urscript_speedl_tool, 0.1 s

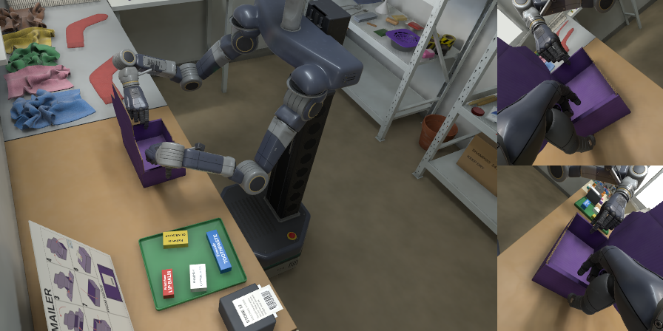R -298 1007 1157, 5 99 -13, 44 -14 -89, 23, tips 15 21 125, 15 73 125, 6 45 80, -10 40 66, -21 39 59. L -191 1009 941, -6 99 12, 46 14 -88, 41, tips 15 -9 124, 15 -85 125, 6 -45 80, -10 -40 66, -21 -40 59. Base. Camera 1087, 7 72 69, 100 -10 0

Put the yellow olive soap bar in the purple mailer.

speedl(in_tool([-0.006, -0.121, -0.133, 0.24, -0.02, 0.40]), a=5) # right
rq_move(196) # right
set_thumb([0.000, 0.000, 0.000]) # right
set_index([0.000, 0.000, 0.000]) # right
set_middle([0.005, -0.011, -0.024]) # right
set_ring([0.000, 0.000, 0.000]) # right
set_little([0.000, 0.000, 0.000]) # right
speedl(in_tool([0.006, 0.049, -0.114, -0.07, -0.07, -0.80]), a=5) # left
rq_move(146) # left
set_thumb([0.000, 0.000, 0.000]) # left
set_index([0.000, 0.000, 0.000]) # left
set_middle([-0.003, 0.010, -0.019]) # left
set_ring([0.000, 0.000, 0.000]) # left
set_little([0.000, 0.000, 0.000]) # left
set_base([0.000, 0.000, 0.00])
